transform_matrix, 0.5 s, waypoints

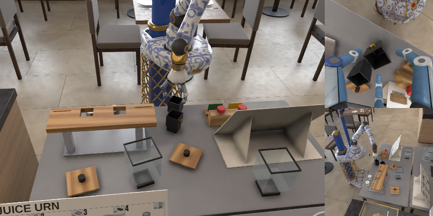R 391 -160 112, 1 0 -100, 33 94 0, 88, tips 0 -52 147, 45 26 147, -45 26 147. Base. Camera 1359 -664 891, -72 32 -62, 39 92 3
matrix: -0.945 0.327 0.005 0.391 0.327 0.945 0.003 -0.160 -0.004 0.004 -1.000 0.112; gripper: 0.088; thumb: 0.000 -0.052 0.147; index: 0.045 0.026 0.147; middle: -0.045 0.026 0.147
base: 0.000 0.000 0.000

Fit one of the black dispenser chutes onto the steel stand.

matrix: -0.945 0.327 -0.003 0.393 0.327 0.945 0.001 -0.160 0.003 0.000 -1.000 0.082
